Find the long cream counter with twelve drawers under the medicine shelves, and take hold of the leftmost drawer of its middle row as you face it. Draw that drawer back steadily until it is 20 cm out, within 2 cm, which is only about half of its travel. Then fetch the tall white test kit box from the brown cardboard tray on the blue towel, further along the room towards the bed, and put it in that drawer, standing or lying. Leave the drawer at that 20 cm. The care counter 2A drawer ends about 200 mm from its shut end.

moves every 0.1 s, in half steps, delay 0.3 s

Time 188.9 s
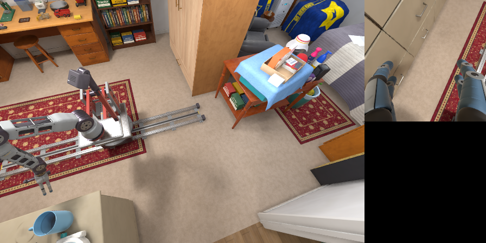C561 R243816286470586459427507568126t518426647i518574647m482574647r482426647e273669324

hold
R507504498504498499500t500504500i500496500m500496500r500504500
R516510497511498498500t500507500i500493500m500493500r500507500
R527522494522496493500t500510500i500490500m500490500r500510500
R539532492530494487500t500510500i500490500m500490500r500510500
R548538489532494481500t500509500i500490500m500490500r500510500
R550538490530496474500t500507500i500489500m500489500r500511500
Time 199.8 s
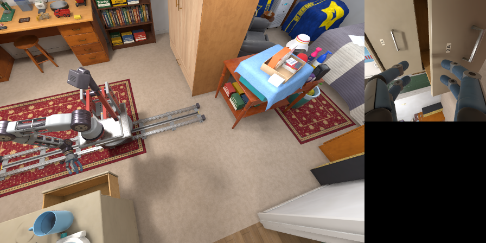C561 R291822312553522418497597524066t518459646i518541647m482541646r482459646e222724354

R523396476503462516500
R520398477502462518500
R522402478501464522500
R522404478500466523500
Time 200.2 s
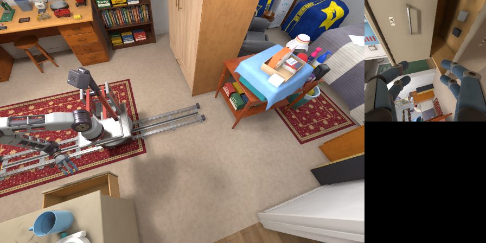C561 R296800308571529436483596523066t518459646i518541647m482541646r482459646e238692343

R522406478502468524500
R522408480502470526500
R522410480499470527500
R522410480499470529500
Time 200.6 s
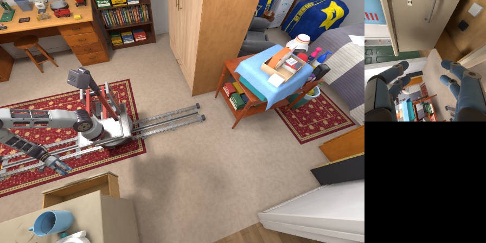C561 R300780304579542456463591519066t518459646i518541647m482541646r482459646e263664342

R522408480500472530500
R524406481500474532500
R525406481498476531500
R525404481495478532500
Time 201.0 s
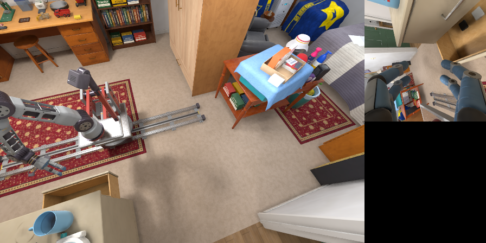C561 R304763300576558472442581509066t518459646i518541647m482541646r482459646e288646350

R525402481495478534500
R528400480495480534500
R528396480494482536500
R528390480492484535500
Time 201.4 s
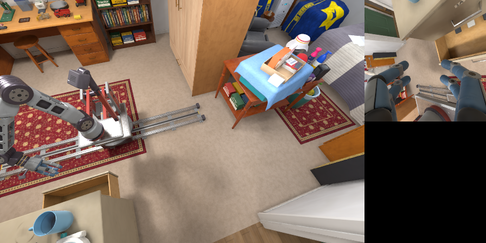C561 R309744297564574483424565497066t518459646i518541647m482541646r482459646e309637365

R531386479492484535500
R531386479490486535500
R531386479488490534500
R530384481487492532500
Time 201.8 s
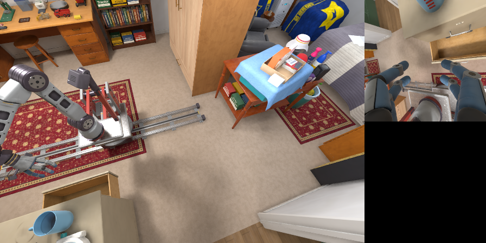C561 R314723293545588486411543484066t518459646i518541647m482541646r482459646e321635381

R531386479486494529500
R530388481487496527500
R525404483488498521500
R522424486490498516500
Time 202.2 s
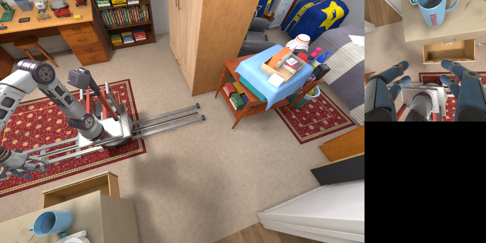C561 R319699288524595482405519475066t518459646i518541647m482541646r482459646e325635391

R514446490492498510500
R511462493493500508500
R506478496
hold
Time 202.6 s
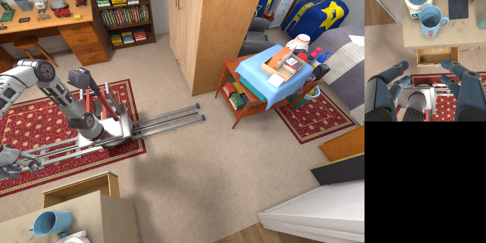C561 R324681285511596474404503473066t518459646i518541647m482541646r482459646e324635394

hold
hold
hold
B500502502
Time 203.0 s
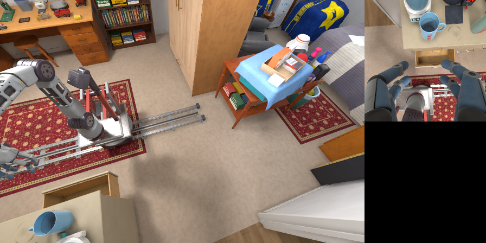C561 R324677284508596472404500473066t518459646i518541647m482541646r482459646e323635394

B500506505
B500510510
B500515514
B500519518
B501524522
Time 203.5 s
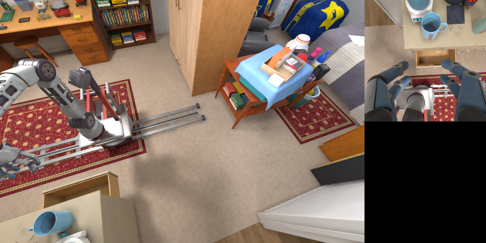C561 R327677284508596472404500472066t518459646i518541647m482541646r482459646e324635395

B501528526
B502533530
B503537533
B504542537
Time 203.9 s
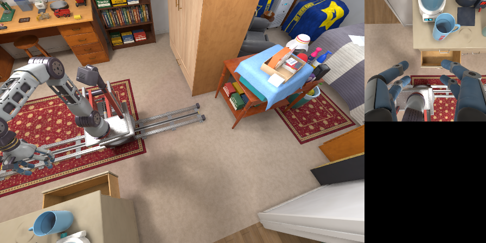C561 R344677289510596473406500467066t518459646i518541647m482541646r482459646e334635398

B505546540
B507550544
B509554546
B512557549
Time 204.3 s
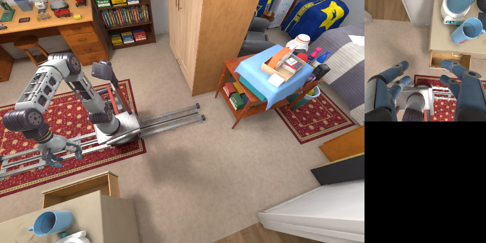C561 R376677298512596474409500458066t518459646i518541647m482541646r482459646e354635406

B515561551
B518564554
B521567556
B525568558
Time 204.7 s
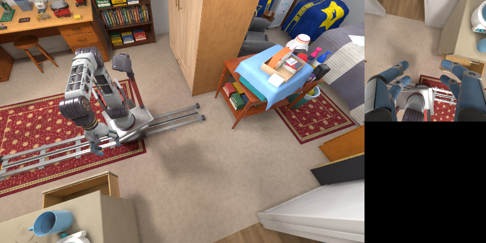C561 R419677314516596475416500447066t518459646i518541647m482541646r482459646e382635418

B529569560
B532570561
B535571562
B539570562
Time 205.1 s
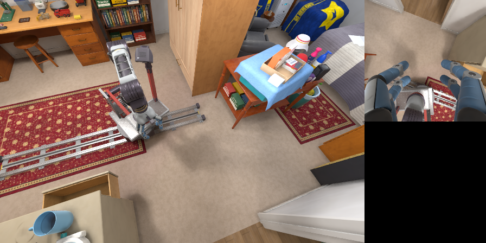C561 R470677337519596478425500434066t518459646i518541647m482541646r482459646e416635434

B543568563
B546566563
B549564563
B551562562
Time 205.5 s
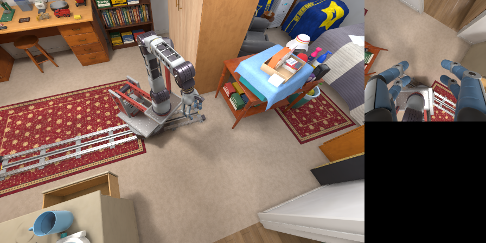C561 R524677367523596482438500422066t518459646i518541647m482541646r482459646e454635453

B553558562
B554554561
B554550560
B554547558
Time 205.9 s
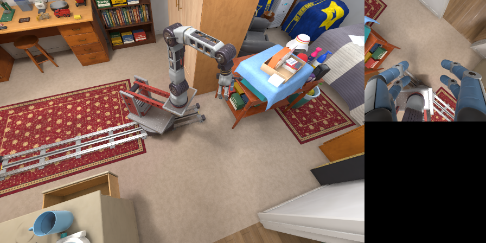C561 R575677401526596486452500412066t518459646i518541647m482541646r482459646e491635474

B554542556
B553538554
B551534552
B549530550
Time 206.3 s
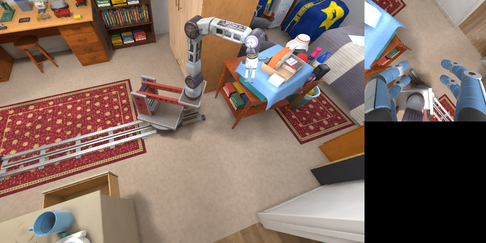C561 R619677436527596491468500405066t518459646i518541647m482541646r482459646e523635495

B547525547
B544522544
B540520541
B537517538
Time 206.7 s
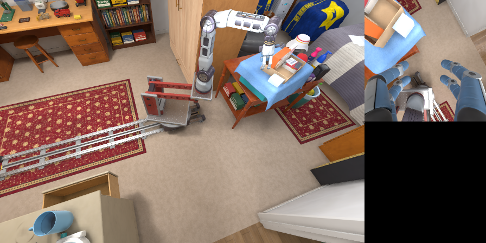C561 R651677468529596495482500402066t518459646i518541647m482541646r482459646e549635514

B534513534
B530510530
B526509527
B522508523
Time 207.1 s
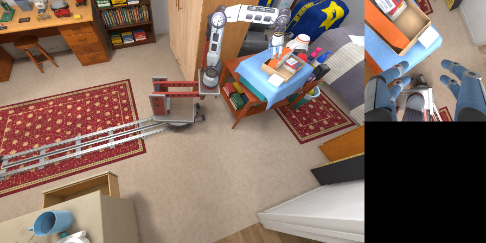C561 R673677493529596498493500400066t518459646i518541647m482541646r482459646e567635528

B518506519
B514503515
B510502511
B506502506
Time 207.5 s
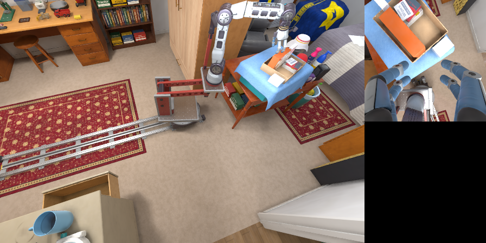C561 R685677510529596500500500400066t518459646i518541647m482541646r482459646e577635537

hold
hold
hold
hold
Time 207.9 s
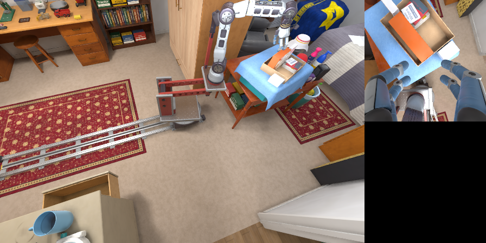C561 R689677515529596501503500400066t518459646i518541647m482541646r482459646e582635541

R520500511500492500500
R542500525500484500500
R569500540501476498500
R586498551501470498500
R597500556501464498500
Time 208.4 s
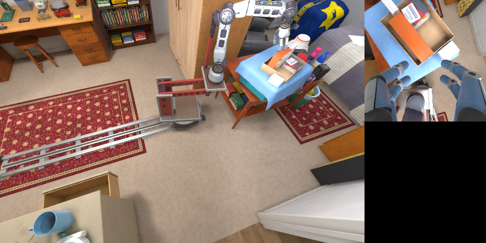C561 R690677516529596501504500400066t518459646i518541647m482541646r482459646e582635540

R601500558501462498500
R599500557501464496500
R599502557501464496500
R596506558503464497500
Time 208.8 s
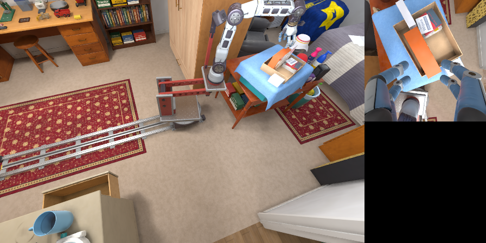C561 R706677525529596507524500403066t518459646i518541647m482541646r482459646e597635537

R594512558503464497500
R581520549501470496500
R562524536501476498500
R540526524501482498500
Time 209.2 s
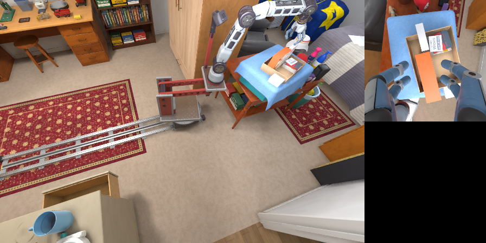C561 R726677537527595515548500412066t518459646i518541647m482541646r482459646e617638536

R525526515501488498500
R510514508501494498500
hold
R500500500
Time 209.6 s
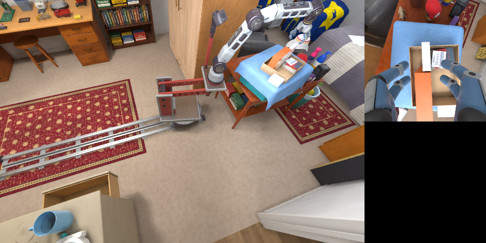C561 R740682545524595520563500423066t518459646i518541647m482541646r482459646e632643536

hold
hold
R507524504t500504500i500496500m500496500r500504500
R514552509500502500500t500505500i500495500m500495500r500505500
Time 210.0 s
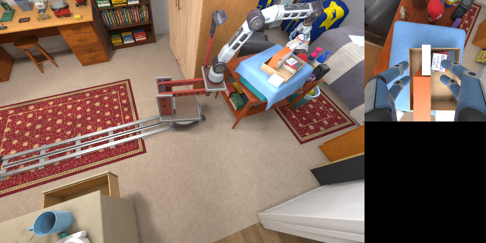C561 R741684546525595521565500424066t518459646i518541647m482541646r482459646e633643537

R521580513500504500500t500505500i500495500m500495500
R524590517t500505500i500495500m500495500r500505500
R523586518500502500500t500505500i500495500m500495500r500505500
R518570515t500505500i500495500m500495500r500505500
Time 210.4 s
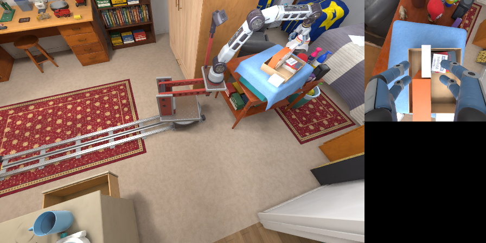C561 R742689547525595521565500424061t518462646i518538647m482538646r482461646e633643537

R511548510t500505500i500495500m500495500r500505500
R508532507t500505500i500495500m500495500r500504500
R503514503t500505500i500495500m500495500r500505500
R502504501t500505500i500495500m500495500r500504500
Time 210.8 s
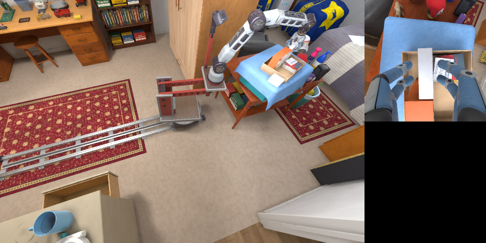C561 R747705550525595520564500423049t518468646i518533647m482533646r482467646e636645538

Rt500504500i500495500m500495500r500505500
Rt500504500i500495500m500495500r500504500
R500500500t500504500i500495500m500495500r500504500
Rt500504500i500495500m500495500r500504500
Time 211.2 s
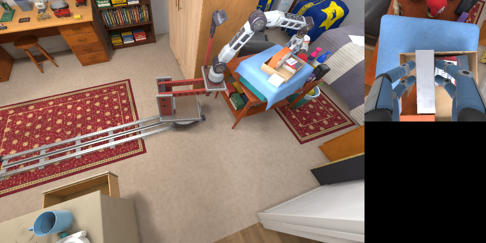C561 R748710551525595521564500423038t518474646i518527647m482527646r482472646e637645538

Rt500504500i500495500m500495500r500504500
Rt500502500i500495500m500495500r500504500
Rt500499500i500499500m500501500r500504500
Rt500503499i500495498m500496498r500504499
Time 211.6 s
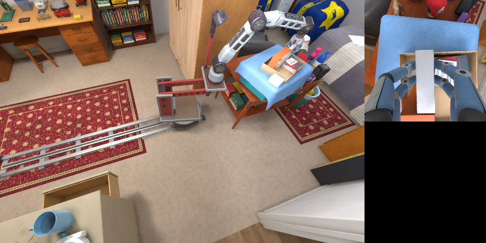C561 R748710551525595521564500423027t518479646i518522647m482522646r482476646e637645538

Rt500511497i500485495m500486495r500513496
Rt500518493i500476490m500476490r500522491
Rt500519492i500473488m500474489r500525489
R500494500
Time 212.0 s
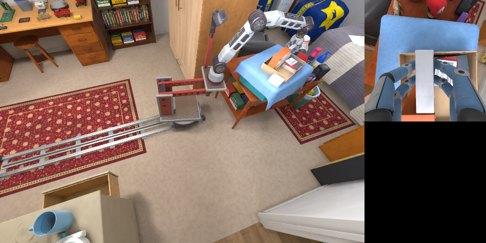C561 R748709551525595521564500423026t518479647i518520647m482520647r482479647e637645538

R500482500
R500462500
R502440501
R501418503
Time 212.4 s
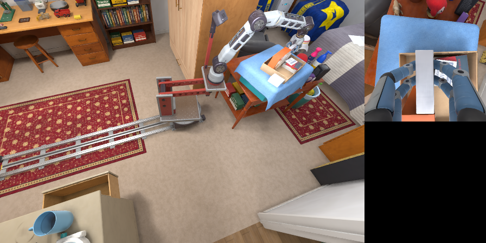C561 R748709551525595521564500423021t518481646i518518646m482518646r482481646e637645538

R501398503
R501384503
R502380501
R498382499
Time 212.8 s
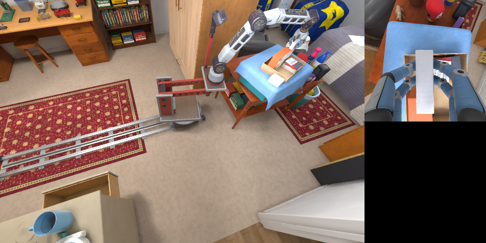C561 R748696551525595520564500423021t518481646i518518646m482518646r482481646e638645538

R492384497
R472402484500504500500
R438432466499512502500
R409460450499518502500
